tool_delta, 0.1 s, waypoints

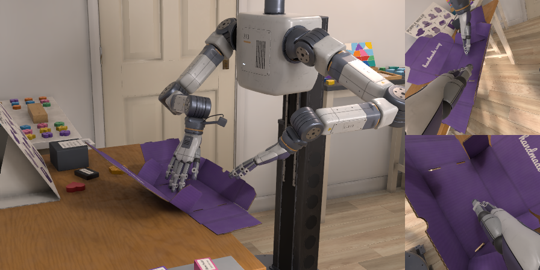R -18 643 1712, 21 93 29, -55 36 -75, 30, tips 55 104 75, 27 144 97, 4 154 102, -17 141 102, -40 123 85. L 186 593 1500, -1 100 0, 92 1 -39, 29, tips 55 -104 75, 26 -142 99, 4 -154 102, -18 -145 97, -39 -120 88. Base. Camera 1493, 0 28 96, 100 0 0

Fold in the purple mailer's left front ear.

R499500511509500498486t501500500i501501499m502485514r500503496l500500500 L523538509499501500501t500500499i500497496m500500500r500500500l499498497 B500500500
